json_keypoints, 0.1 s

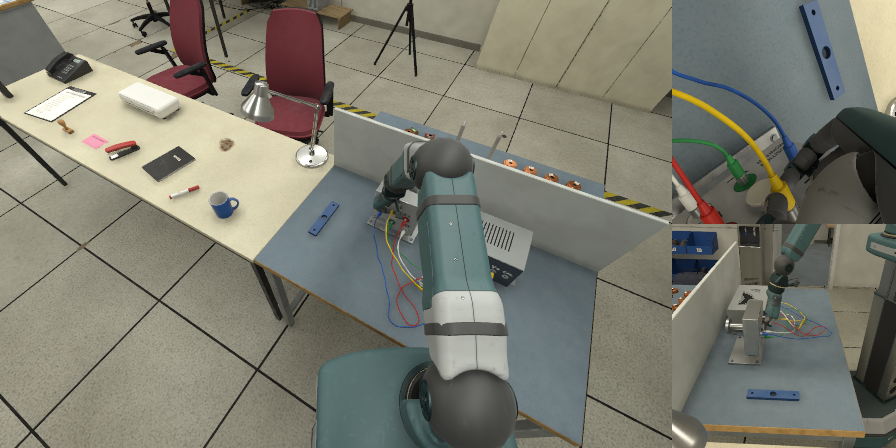R 680 -42 162, 14 -59 -80, 42 76 -49, 0, tips 21 35 105, 19 55 108, 6 45 63. Base. Camera 12 174 1009, 59 -1 -81, -1 -100 0
{"arm": {"points": [663.5, 28.2, 258.0, 676.2, -50.3, 167.5, 684.7, -34.6, 157.5], "thumb": [21.1, 34.7, 105.2], "index": [18.7, 55.3, 108.0], "middle": [6.5, 45.0, 62.6]}, "base": [0.0, 0.0, 0.000]}

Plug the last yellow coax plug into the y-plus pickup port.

{"arm": {"points": [675.2, 20.2, 261.9, 688.2, -58.1, 171.3, 696.7, -42.8, 161.5], "thumb": [21.1, 57.7, 90.2], "index": [24.7, 31.3, 88.0], "middle": [6.5, 45.0, 62.7]}}
